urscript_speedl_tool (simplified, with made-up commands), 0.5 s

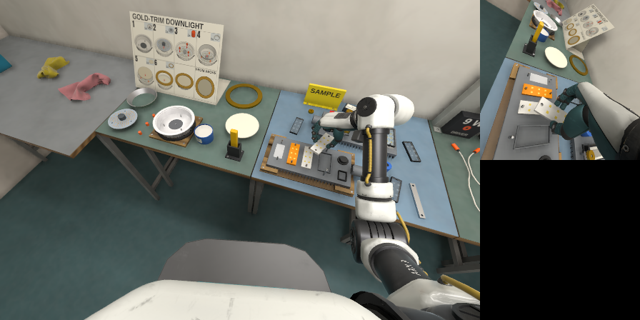R 283 529 431, 1 100 1, -72 0 70, 30, tips 15 23 124, 24 68 125, 7 67 125, -10 43 56, -22 41 51. Base. Camera 646, 0 83 56, 100 0 0

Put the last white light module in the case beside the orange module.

speedl(in_tool([0.111, 0.178, 0.048, 0.00, 0.00, -0.69]), a=5)
rq_move(216)
set_thumb([0.000, 0.000, 0.000])
set_index([0.000, 0.000, 0.000])
set_middle([0.000, 0.000, 0.000])
set_ring([0.000, 0.000, 0.000])
set_little([0.000, 0.000, 0.000])
set_base([0.000, 0.000, 0.000])
